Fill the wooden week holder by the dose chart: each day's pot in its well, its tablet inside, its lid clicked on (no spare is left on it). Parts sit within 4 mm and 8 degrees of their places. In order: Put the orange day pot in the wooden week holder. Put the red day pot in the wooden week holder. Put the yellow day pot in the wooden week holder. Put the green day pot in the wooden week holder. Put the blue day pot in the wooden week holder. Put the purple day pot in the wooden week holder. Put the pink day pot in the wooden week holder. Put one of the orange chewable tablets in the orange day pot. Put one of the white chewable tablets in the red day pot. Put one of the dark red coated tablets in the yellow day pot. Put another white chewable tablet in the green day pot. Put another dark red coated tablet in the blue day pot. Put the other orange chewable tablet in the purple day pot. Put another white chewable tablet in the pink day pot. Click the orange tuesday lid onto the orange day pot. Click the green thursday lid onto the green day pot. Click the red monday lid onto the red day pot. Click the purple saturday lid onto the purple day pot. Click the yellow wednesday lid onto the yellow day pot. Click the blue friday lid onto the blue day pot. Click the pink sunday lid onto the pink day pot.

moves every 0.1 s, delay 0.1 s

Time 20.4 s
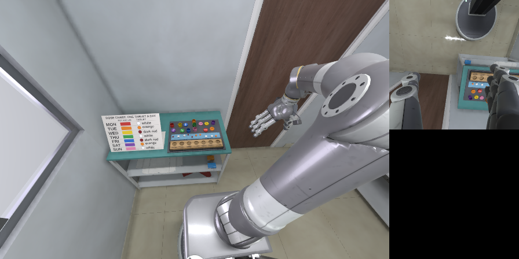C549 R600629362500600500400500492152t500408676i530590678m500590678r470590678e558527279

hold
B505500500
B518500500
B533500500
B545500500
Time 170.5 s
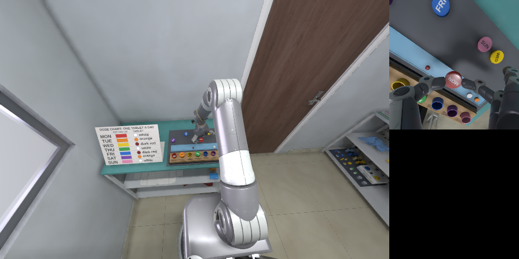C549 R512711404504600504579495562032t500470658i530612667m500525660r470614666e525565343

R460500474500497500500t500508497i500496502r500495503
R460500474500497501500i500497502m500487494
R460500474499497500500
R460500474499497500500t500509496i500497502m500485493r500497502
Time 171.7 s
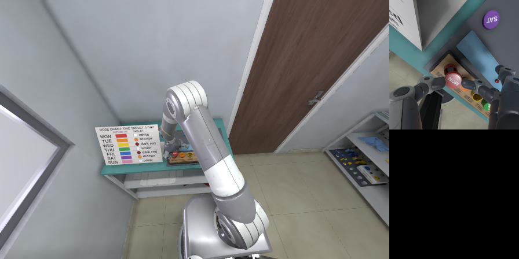C549 R464711374504600504570494571031t500470659i530599674m500525661r470600674e494559327

hold
Ri500497501r500497501
hold
hold
R501504501505500506500
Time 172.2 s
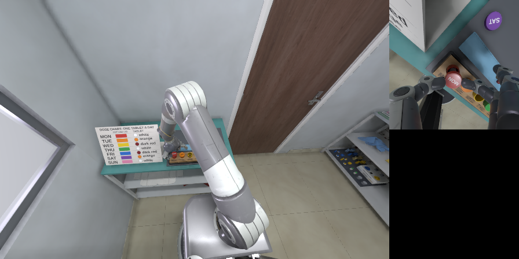C549 R463711373504600504570495571031t500470659i530595676m500525661r470595676e493559327

R502509501510500511500
R503510499513500513500
R503508499512500513500
R501505499508500509500
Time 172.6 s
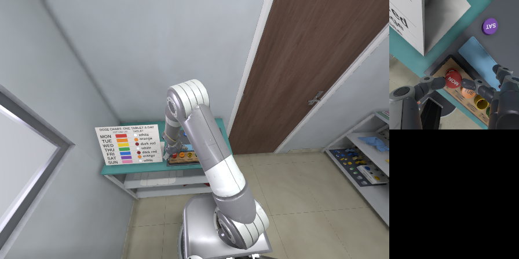C549 R463714374491598516571495571031t500470659i530595676m500525661r470595676e495558326

R500503501
R498502502
R497502503499500499500
R498502503497500497500
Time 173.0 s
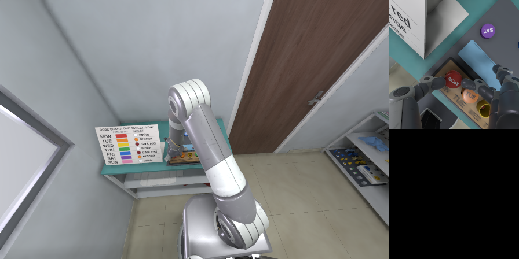C549 R463715374484596523571495570031t500470659i530595676m500525661r470595676e496558327

R499504502494500494500
R499506502491500490500
R499508502489500488500
R499509501491500490500
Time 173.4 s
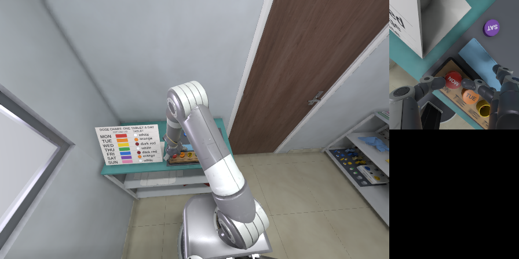C549 R462717375492599514571495571031t500470659i530595676m500525661r470595676e494561329

R500510500493500493500
R501510500496500496500e496512507
Re498508505
hold
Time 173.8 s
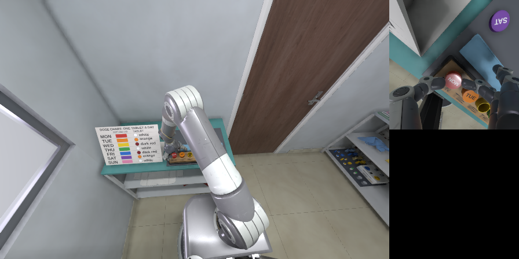C549 R462718375502600504570496571032t500470658i530595676m500525660r470595676e491565331

hold
R501507500t500507498m500489496
R501505500t500500501m500499500
Rt500498500m500501500
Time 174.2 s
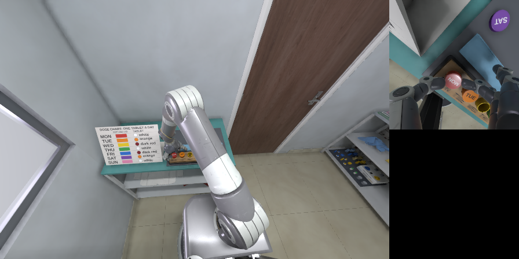C549 R462718375503600504570495571032t500470657i530595676m500525660r470595676e492565331

R501504500500500499500t500497500m500503500
Rt500495500m500504500
Rt500494501i500508496m500508501r500508496
Rt500494501i500516492r500519490
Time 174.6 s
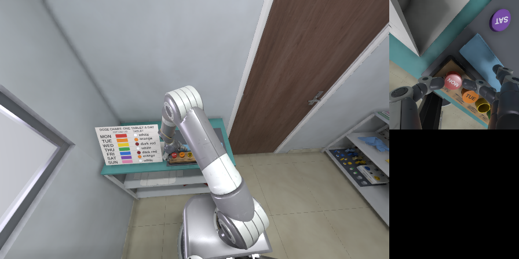C549 R462719375503600504570495571037t500467657i530595676m500527659r470595676e491565331

Rt500498500i500522487r500520488
Rm500501500r500518488
R500496500t500502500i500513490r500512491
R501491501500499500500i500509493r500509493
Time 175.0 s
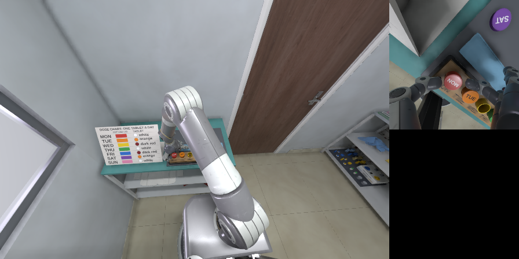C549 R462719375504600504570495571047t500463658i530615665m500533660r470615664e491566331

R503487507500498500500
R505486515500496500500r500502498
R507491526500494500500i500501499
R507497534499492500500
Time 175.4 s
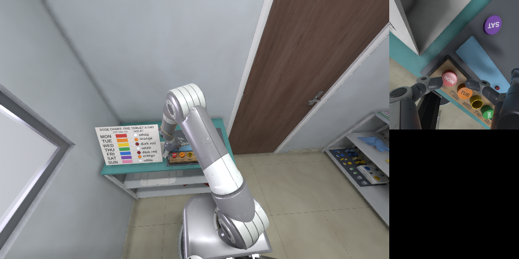C549 R463714379503600504568495573045t500465658i530624658m500533660r470624658e494563331

R503500539499490500500
R498500542500490500500
R492502541501490500500
R486504540501490500500
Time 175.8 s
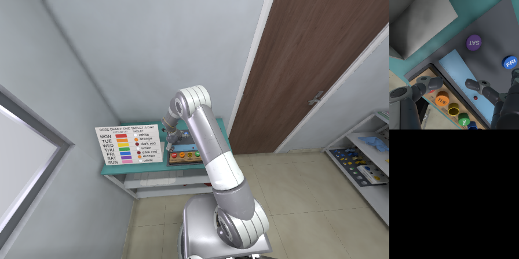C549 R465713395503600504557495582045t500465658i530624657m500533660r470625657e499569338

R482510537500491500500e499533518
R482514531500492500500
R486513522501494500500
R490508513
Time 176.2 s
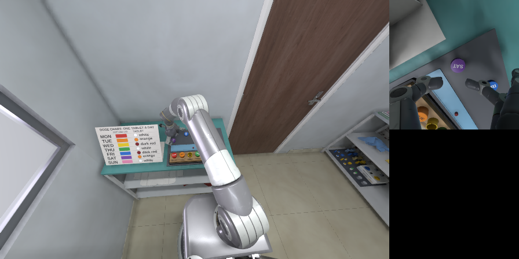C549 R458717411503600503544496590045t500465658i530624657m500533660r470625657e498584346

R495503505501499501500
hold
hold
hold
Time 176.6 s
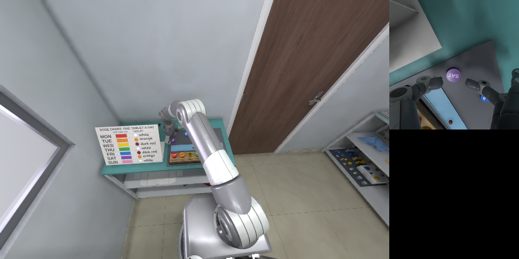C549 R455719415502600504541495591045t500465658i530624657m500533660r470625657e497589347

R500500500
hold
hold
R501508500
R501515500t500502500m500496500
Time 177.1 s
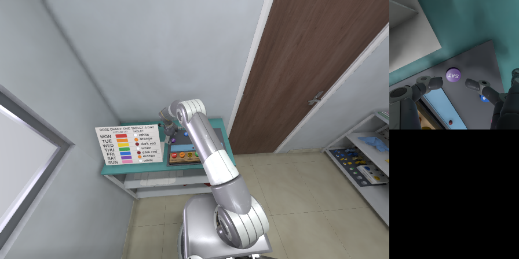C549 R455719415502600504541495591045t500465658i530624657m500533660r470625657e497589347

R500516500t500503500m500495500
R500512500t500507500m500495500
R500507500m500495500
R500503500t500505500m500495500
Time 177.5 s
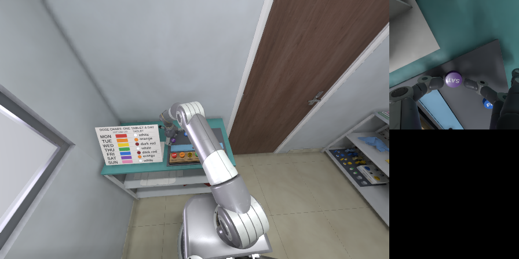C549 R455725415502600504541495591038t500468658i530624657m500529660r470625657e496593349

Rt500503500m500495500
Rt500500499m500497499r500499501
Rt500501499i500496503m500496498r500496503
Rt500503498i500494505m500494497r500494505
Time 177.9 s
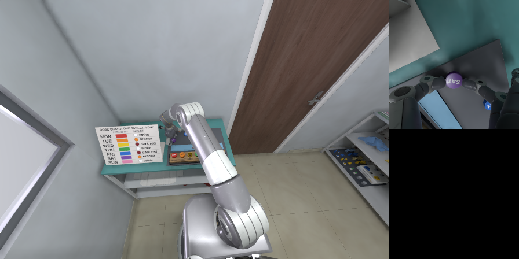C549 R455726415502600505541495591032t500471658i530624657m500527660r470625657e496593349

Rm500495498r500494505
R501496499i500496503r500495504
R502489499i500496504m500494498r500496503
R508480497t500504499i500495504m500493498r500496503
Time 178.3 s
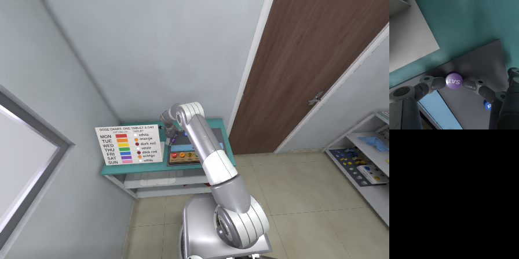C549 R455726415502600504541495591032t500471658i530618662m500526660r470618662e496593348

R516474493t500505498i500495504m500492497r500496503
R527472489i500498501m500491497r500495503
R535476485t500506498i500497502m500490496r500496503
R541485482t500507498i500496502m500489496r500496503
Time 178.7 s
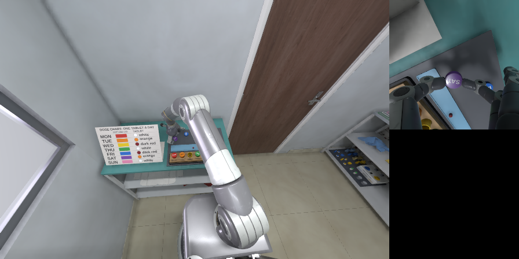C549 R462715412502600505541495591032t500471658i530613666m500526660r470613666e501581346

R544493480t500507497i500495503m500488495r500497502
R545497481t500508497i500495503r500496502
R545499481t500509496i500496502m500487494r500496502
R545500480
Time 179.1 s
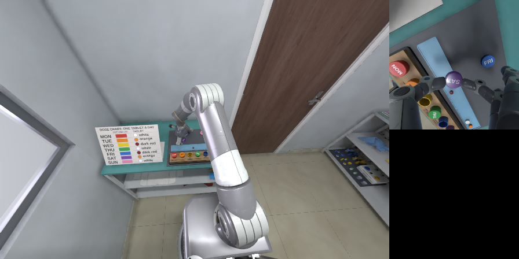C549 R481711403502600505541495591032t500471658i530609669m500526660r470608669e511568342

R545500480i500497502m500485493r500497502e526485495
R545500481t500510496i500497502m500484493r500497502e527486495
R545500481i500496502m500483492r500496502e525487494
R545500480e524488493
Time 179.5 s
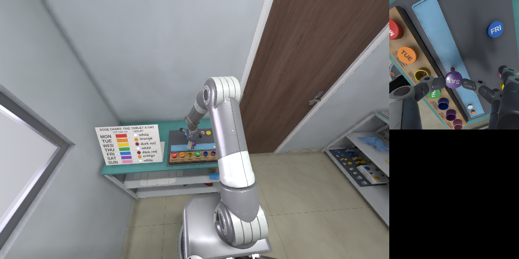C549 R501711394502600505541495591032t500471658i530605671m500526660r470605671e522560339

R545500480t500512495i500496502m500482492r500496502e524489493
R545500481e525490493
R544500481t500513494i500496502m500481490r500496502e525492493
R540500482e523493493
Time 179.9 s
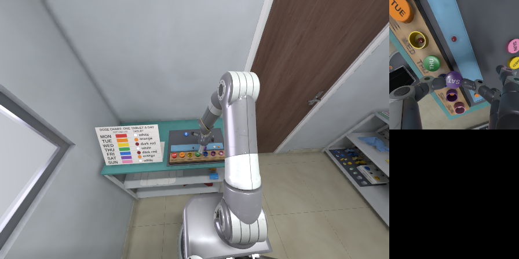C549 R521711385502600505541495591031t500471658i530600673m500526661r470601673e534555336

R534500485i500496502m500479489r500496502e520494494
R524500490
R515500494499500499500
Ri500498501r500498501
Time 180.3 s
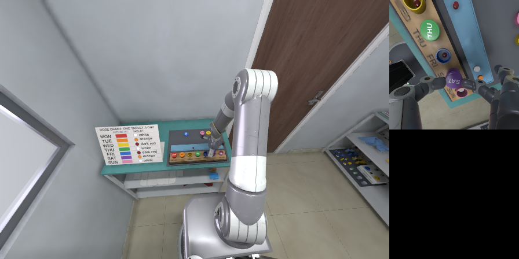C549 R536711378502600505541495591031t500471658i530597675m500526661r470597675e542553333

R501500499
hold
hold
hold
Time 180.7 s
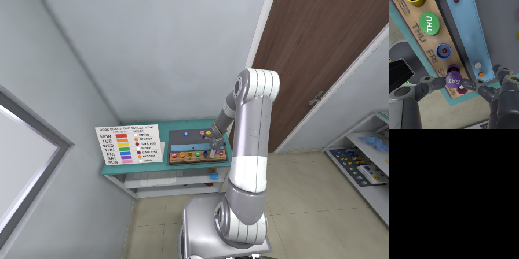C549 R538711377502600504541495591031t500471658i530595676m500526661r470595676e543552333

R500504500503500507500
R501509500506500513500e544506498
R504509499507500515500e552510496
R503508498506500514500e557513493
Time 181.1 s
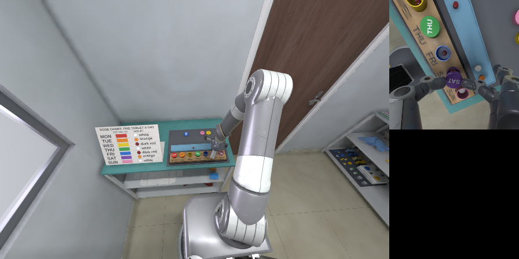C549 R538713378491599510542495591031t500471658i530595676m500526661r470595676e551554332

R501506499505500512500e554515492
R500504500503500508500e534511495
R499503501e513506499
R496502501e502503501
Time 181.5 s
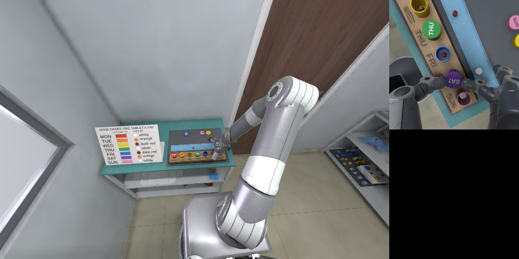C549 R537715378477596516542495591031t500471658i530595676m500526661r470595676e570558330

R496501501500500499500e493500504
R498502501498500495500e475496509
R498504501496500492500
R497505501495500489500
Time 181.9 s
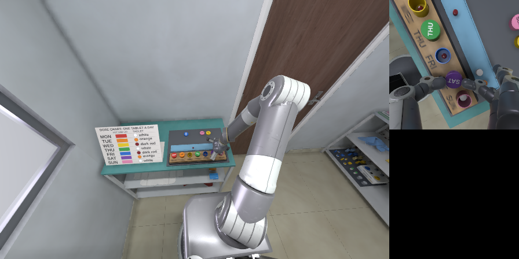C549 R536717378481597514542495591031t500471658i530595676m500526661r470595676e566559332

R498506500495500487500
R499507500495500488500e448502511
R500509500496500490500
R501510500497500493500
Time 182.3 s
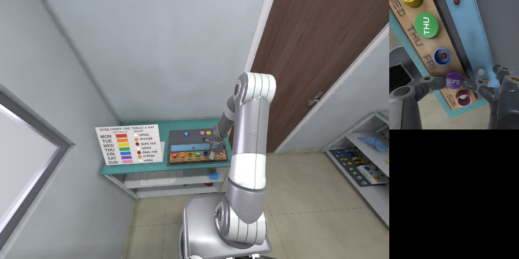C549 R537718379497600507541495591032t500471658i530595676m500526660r470595676e545557337

hold
hold
R501506499t500510497m500484494
R501504499t500503499m500494498
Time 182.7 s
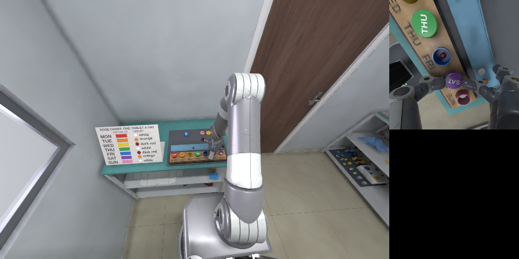C549 R536718379501600505541495591032t500471657i530595676m500526659r470595676e538558338

Rt500499500m500501500
R501504499t500498500m500502500
Rt500496500m500503500
Rt500495501m500505501
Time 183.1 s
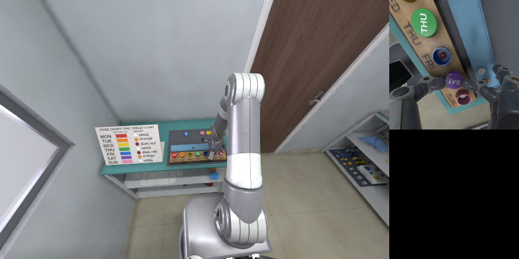C549 R537718378502600505541495591034t500470657i530595676m500527659r470595676e537558338

Rt500494501i500514493m500506501r500514493
Rt500496501i500517491m500506501r500520489
Rt500498500i500517490m500503500r500522486
R499498500i500516489m500501500r500514490
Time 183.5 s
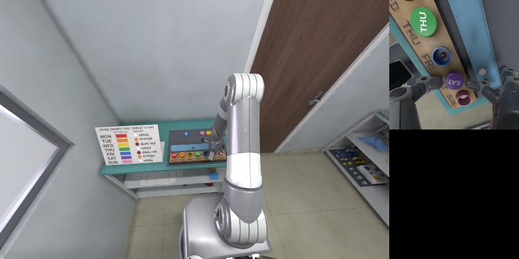C549 R537719378502600504541495591046t500465658i530608669m500534660r470610668e537558338

R499494501i500513490m500499500r500510492
R500489504i500510492r500507494
R500486511500498500500
R498487521500494500500
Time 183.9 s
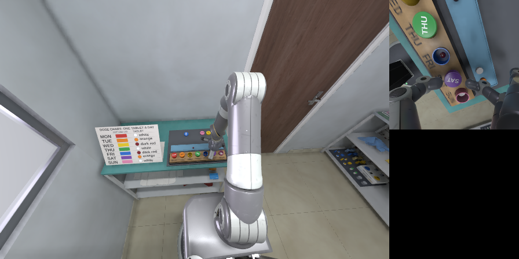C549 R537715380502600505541495591046t500464657i530623659m500533660r470623658e538556337

R497494532500492500500
R497499541500490500500i500501499
R496500546500489500500
R496500547500489500500
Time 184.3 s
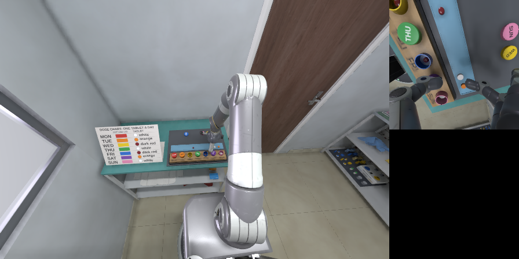C549 R535713395501600505528495596045t500464657i530624657m500533660r470624657e540559339

R496500547500489500500
R497501548501488500500
R496502549501488500500
R496506545501489500500
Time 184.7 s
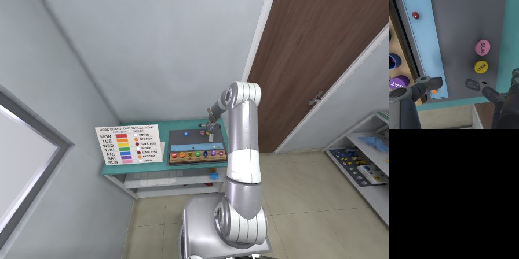C549 R534713416500600504510496599045t500464657i530625657m500533660r470624657e542569346

R496512540501490500500
R497514532501493500500
R498511521501495500500
R499506512
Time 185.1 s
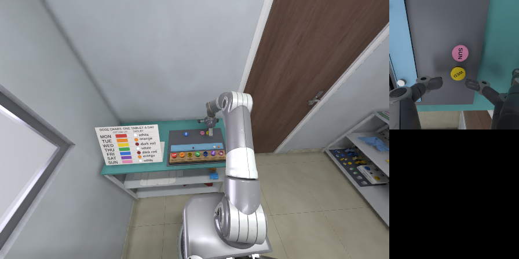C549 R533718432500600504496496600045t500464657i530625657m500533660r470624657e543584354

hold
hold
R500500500
hold
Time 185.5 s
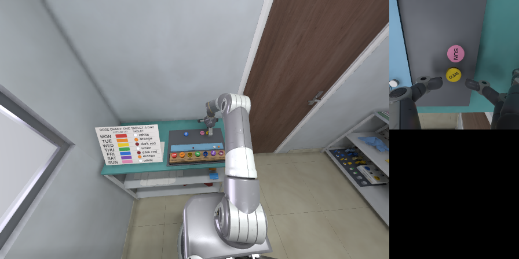C549 R532719435500600505495495600045t500464657i530625657m500533660r470624657e542588355

hold
hold
R500507500
R500515501t500503500m500496500
R499516501m500495500
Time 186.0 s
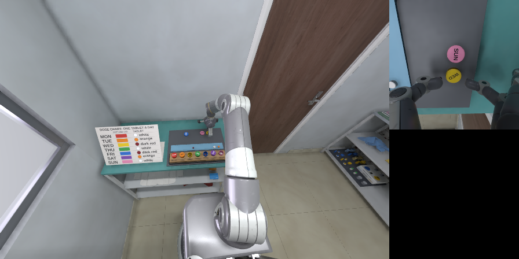C549 R532721435500600505495495600045t500464657i530625657m500533660r470624657e542589356

R500512500t500504500
R500507499t500506500m500495500
R500503500m500495500
hold
